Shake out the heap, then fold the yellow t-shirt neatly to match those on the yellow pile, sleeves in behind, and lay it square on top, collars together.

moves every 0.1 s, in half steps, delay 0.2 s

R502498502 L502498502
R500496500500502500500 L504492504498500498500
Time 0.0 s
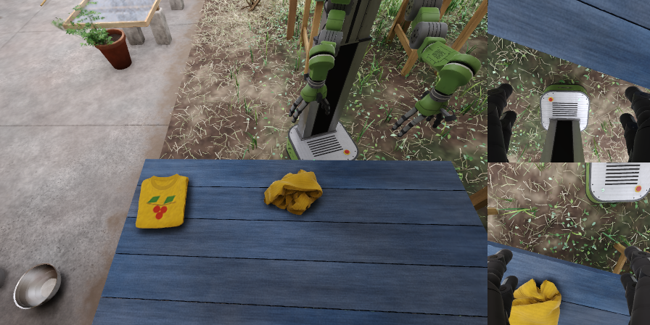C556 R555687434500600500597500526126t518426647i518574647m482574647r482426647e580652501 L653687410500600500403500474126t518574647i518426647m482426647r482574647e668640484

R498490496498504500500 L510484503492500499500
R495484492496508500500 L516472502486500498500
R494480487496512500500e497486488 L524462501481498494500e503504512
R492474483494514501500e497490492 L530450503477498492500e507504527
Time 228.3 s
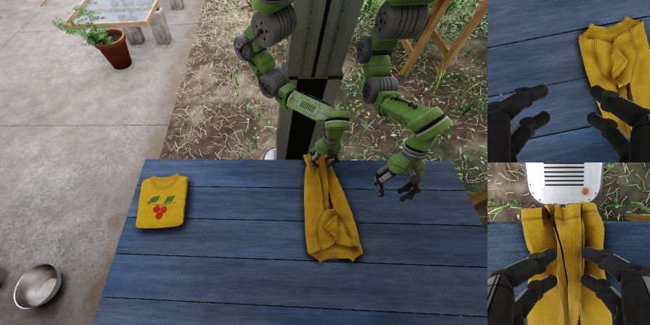C556 R569722396500600500600500497035t518475647i518525647m482525647r482475647e518662454 L608686341492594468404501526048t519532646i518468647m482469646r482531646e614658431

R498498502t500482500i500519500m500519500r500481500
Rt500481500i500520500m500519500r500481500
Rt500482500i500520500m500519500r500481500
Rt500484500i500516500m500516500r500484500
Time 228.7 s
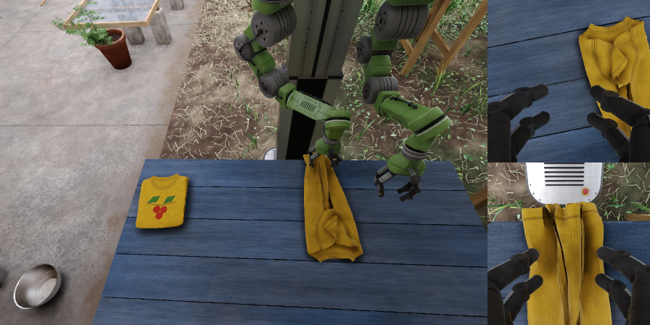C556 R569721396500600500600500497078t518452647i518547647m482547647r482453647e518662454 L608686341492594468404501526048t519532646i518468647m482469646r482531646e614658431

hold
hold
hold
Rt500500499
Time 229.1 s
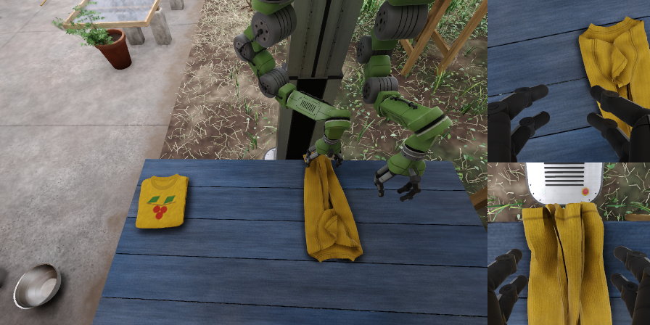C556 R569721396500600500600500497109t518437647i518562647m482562647r482438647e518662454 L608686341492594468404501526048t519532646i518468647m482469646r482531646e614658431

Rt500501500
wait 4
Le500506498
hold
hold
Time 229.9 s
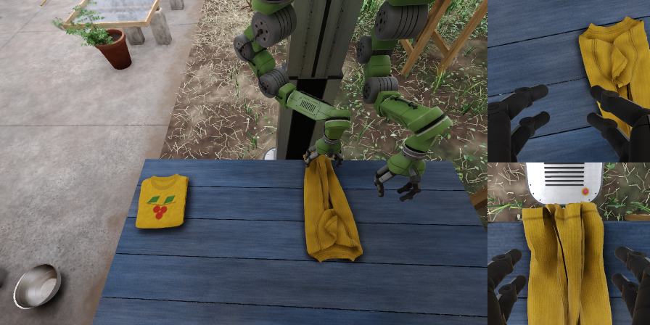C556 R569721396500600500600500497108t518438647i518562647m482562647r482438647e518662454 L608686341492594468404501526048t519532646i518468647m482469646r482531646e614659431

hold
R500500502
hold
Rt500505500i500496500m500496500r500504500 L498500504t500495500i500505500m500504500r500496500
R498498502500502498500 L497502508502500502500
R494494503500502496500 L496504515502500504500i500505500m500504500
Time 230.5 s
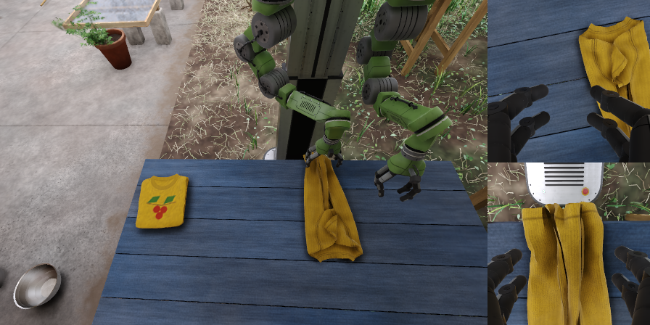C556 R569721396500600500600500497107t518438647i518562647m482562647r482438647e518662454 L608686341492594468404501526047t519531646i518469647m482469646r482531646e614659431

R492492503499500494500t500502500i500496500m500496500r500504500 L496508521505500506500t500495500i500505500m500504500r500496500
R492492503501500492500i500496500m500496500r500504500 L495512527505498508500t500495500i500505500m500504500r500496500
R492490503501500490500t500502500m500496500r500504500 L491514531505498510500i500505500m500504500
R490488503499500490500t500502500i500496500m500496500r500504500 L492516533507498509500t500495500i500505500m500504500r500496500
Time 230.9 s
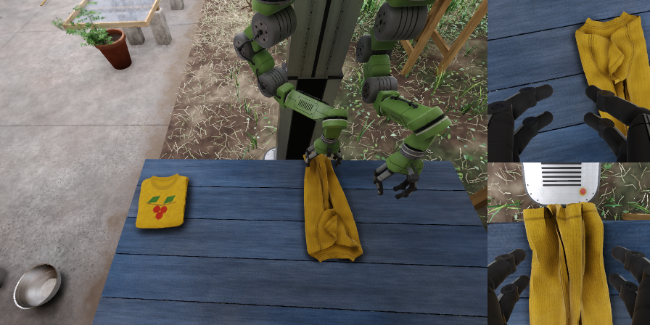C556 R568720396505600500600495496098t518443647i518557647m482557647r482443647e516662455 L607688345488595471403496526033t519525646i518475646m482474646r482526646e614659434

R488490503499500490500t500503500i500496500m500496500r500504500 L492516533507500509500t500495500i500505500m500504500r500496500
R490490503499502490500t500503500i500496500m500496500r500504500 L492516533507500511500i500505500m500504500
R490490503499502490500t500503500i500496500m500496500r500504500 L492516535509498511500t500495500i500505500m500504500r500496500
R488490503499500490500t500503500i500496500m500496500r500504500 L492516535509498509500t500495500i500505500m500504500r500496500
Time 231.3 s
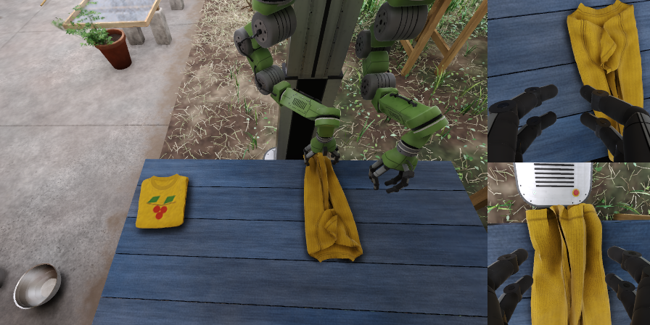C556 R566718396512599499599488496091t518446647i518553647m482552647r482447647e514662459 L605692352481595476404487525022t519519646i518481646m482479646r482522646e615659439

R490490503499500490500t500503500i500496500m500495500r500504500 L492516533507500509500i500505500m500504500
R490490503499500492500t500503500i500496500m500495500r500504500 L492516533507500509500t500495500i500505500m500504500r500496500
R490492503501500492500t500504500i500496500m500495500r500505500 L492514533507498511500t500496500i500505500m500504500r500496500
R490490503501500490500i500496500m500495500r500505500 L492516533507498511500t500496500m500504500
